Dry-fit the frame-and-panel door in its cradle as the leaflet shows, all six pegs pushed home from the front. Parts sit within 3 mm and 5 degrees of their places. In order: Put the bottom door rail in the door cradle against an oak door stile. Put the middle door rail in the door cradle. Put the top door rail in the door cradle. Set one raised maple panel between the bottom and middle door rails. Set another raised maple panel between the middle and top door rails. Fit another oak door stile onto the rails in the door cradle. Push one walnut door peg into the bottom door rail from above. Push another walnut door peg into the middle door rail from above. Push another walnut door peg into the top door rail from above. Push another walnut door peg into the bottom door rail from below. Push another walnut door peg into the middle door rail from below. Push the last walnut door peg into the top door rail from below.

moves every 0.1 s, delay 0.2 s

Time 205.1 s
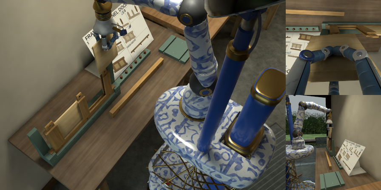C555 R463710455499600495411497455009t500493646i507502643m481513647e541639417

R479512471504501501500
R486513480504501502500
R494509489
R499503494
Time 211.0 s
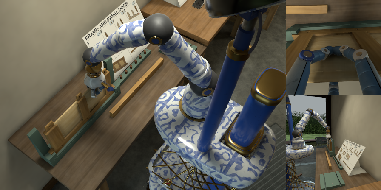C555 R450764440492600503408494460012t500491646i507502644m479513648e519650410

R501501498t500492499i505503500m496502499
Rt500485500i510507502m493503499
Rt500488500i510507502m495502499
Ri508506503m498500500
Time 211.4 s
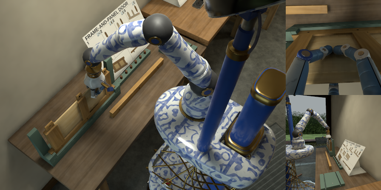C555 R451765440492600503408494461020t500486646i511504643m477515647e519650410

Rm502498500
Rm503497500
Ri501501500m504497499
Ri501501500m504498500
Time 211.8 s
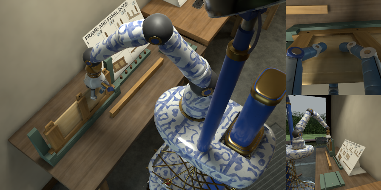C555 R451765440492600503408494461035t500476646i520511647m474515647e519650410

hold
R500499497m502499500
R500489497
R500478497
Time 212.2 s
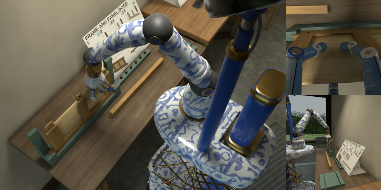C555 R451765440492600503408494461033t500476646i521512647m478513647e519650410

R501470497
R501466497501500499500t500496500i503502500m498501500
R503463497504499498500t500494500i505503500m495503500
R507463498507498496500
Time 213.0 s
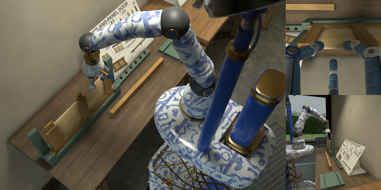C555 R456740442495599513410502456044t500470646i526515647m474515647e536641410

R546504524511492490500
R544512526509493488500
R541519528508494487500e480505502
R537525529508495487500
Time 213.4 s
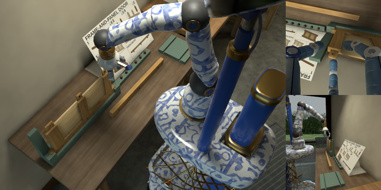C555 R475737452504596528418519446044t500470646i526515647m474515647e547638413

R533531528508495486500
R530535528508495486500
R526540527507495486500
R522544525506495485500
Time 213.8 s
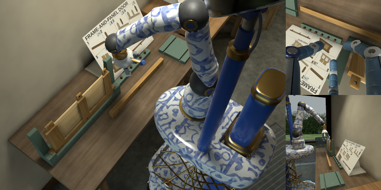C555 R490748466518590539428539443044t500470646i526515647m474515647e539640411

R517548522506495485500
R513551518506494486500
R509550513506494487500e432555506
R506547509505494489500e440556507
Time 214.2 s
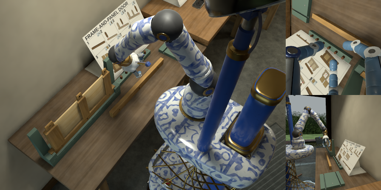C555 R498763477531582547440556442044t500470646i526515647m474515647e522648409

R504539504504495491500
R502528500503496494500
R501515498
R501506497500499499500
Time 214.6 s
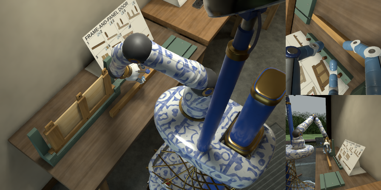C555 R501783483541572556457570443044t500470646i526515647m474515647e499669403

hold
hold
R500509498
R501518498
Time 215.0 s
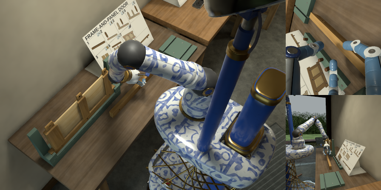C555 R501785483541571557459571442044t500470646i526515647m474515647e498671403

R501523498
R501524497t500502500i498498500m502498500
R500523497t500507500i493496500m507496500
R500519497t500511501i490494500m510494500
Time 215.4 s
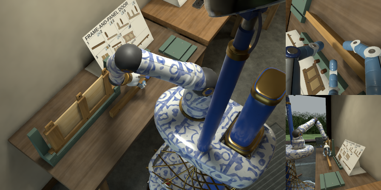C555 R501792483542571557459571443044t500470646i526515647m474515647e493678403

R500511497t500511501i490495500m510494500
Rt500507498i490494496m510494496
Rt500516491i478487486m523487486
R501501498t500522485i469483476m532483476
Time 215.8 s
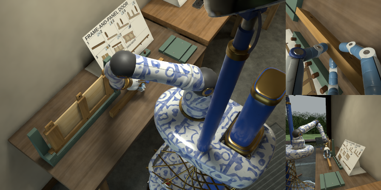C555 R501799483542571557459571443023t500482647i517510647m482510647e491682403

Rt500516490i472486480m528486480
Rt500513493i469486477m531486477
Rt500513493i466485474m534485474
Rt500514492i465485472m535485472
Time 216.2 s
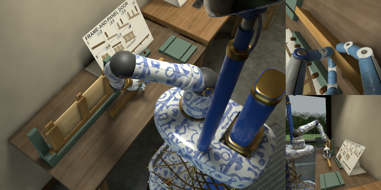C555 R501799483542571557459571443012t500491641i515506645m484506645e491683403

Rt500513492m535485473
Rt500512493i466486474m534486474
Rt500511493i466487474
Rt500511494i467487475m533487475
R500499497
R500489497499500501500
R501476497499501501500t500510494i466488475m533488475
R502463495499503501500
R502454492499505502500t500508496i466489476m533489476
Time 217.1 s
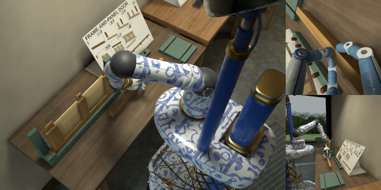C555 R501796483541571557459570442012t500492641i515506645m484506645e494678404

R504449487499507502500t500507497
R505448482498509502500t500506497
R506448477498511501500i468490477m533490477e529471518
R507449473499512501500t500504498i469491479m531491479
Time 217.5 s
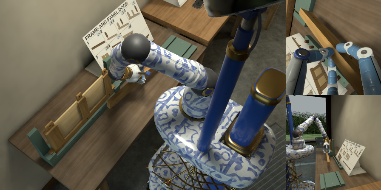C555 R503776480543573552452568444012t500492641i515506645m484506645e509658406

R506452468499514500500t500503499i469492480m531492480
R505455465499516500500t500502499i470492480m530492480
R502459463499519499500
R500463462499520499500t500501500i470493481m530493481
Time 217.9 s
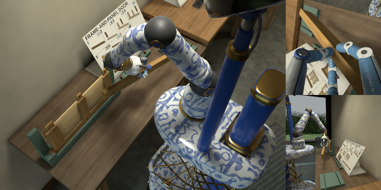C555 R505757470549575544443566451012t500492641i515506645m484506645e522648406

R496469464499521499500i469493480m531492480
R494474467500521499500i468492478m532492479
R491479470500521499500t500501500i470493480m531493480
R489483472499520499500t500500501m530494481
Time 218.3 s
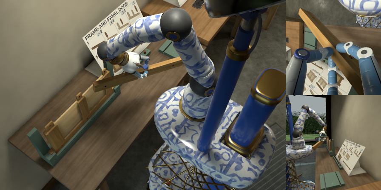C555 R506740455560576526431565469012t500491641i515506645m484506645e532643407

R487487475499520499500i470494481
R486489478500521499500t500499501
R484491480500521499500t500498501i471495482m529495482
R483493481500520499500e464520505
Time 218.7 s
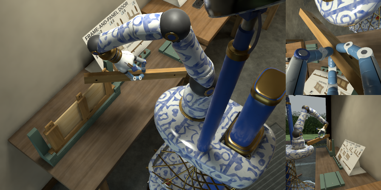C555 R501733444566575507426566490013t500491642i516506645m484506645e529644407

R481495483500520500500t500498501m528495483
R480497484500520500500m529495482
R479498486500520500500t500501500i469494479m531493479
R480499488500519500500i468493478m532493478
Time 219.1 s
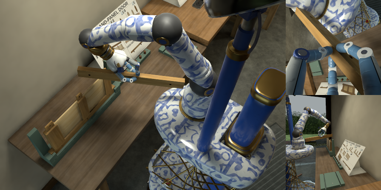C555 R494729437566574488427567511014t500489643i515506645m484507645e523648406

R487500491500512500500
R495501495500505500500i469494480m531494480
hold
Rt501500500i469495480
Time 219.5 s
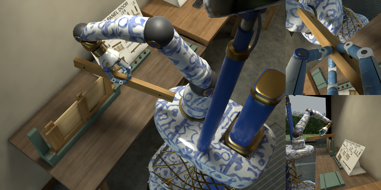C555 R488729434563574474431568526014t500489643i515506645m484506645e519650407

hold
hold
R490499494501508500500i468495479
R481499491501516500500i467494478m532494479
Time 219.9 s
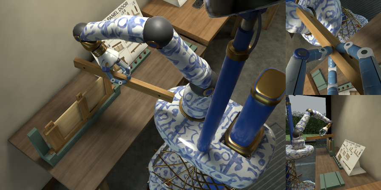C555 R488729433562574474431568526014t500489643i515506645m484506645e519651407

R476500490501520500500m533493478
R476500491500520500500
R475499491500520501500
R475500491500520501500
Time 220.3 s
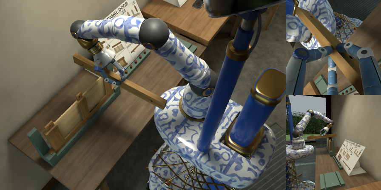C555 R479728431556573461439568541014t500489643i515506645m484506645e514654409

R475500492500520500500
R474500493500521500500e477521528
R474500493500521501500t500499501m533494479e481518530
R474500493500520501500m533494478e484516532
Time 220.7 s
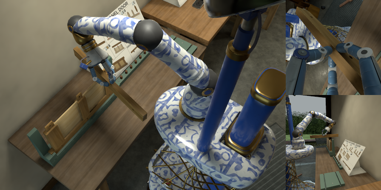C555 R470728428545573448452568554014t500489643i515506645m484506645e510656411

R475499492500520501500e484516529
R475499492500521501500
R475498492500521501500m532494479
R476498492500521500500i468495479
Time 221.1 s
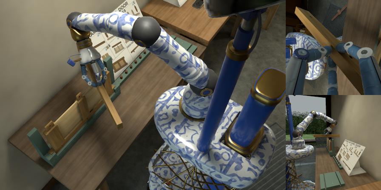C555 R457728425526573436472569567014t500489643i515506645m484507645e510657416

R477498492500520500500
R478497491500520501500
R480497490500521501500m531495480
R482496490500521501500
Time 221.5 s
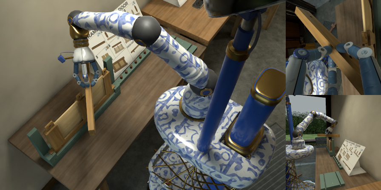C555 R446727423508572431492569572014t500488643i515506645m484507645e511656415

R485497490499520501500
R487497490499520501500i469495480
R490498490500521500500
R493499491500520500500
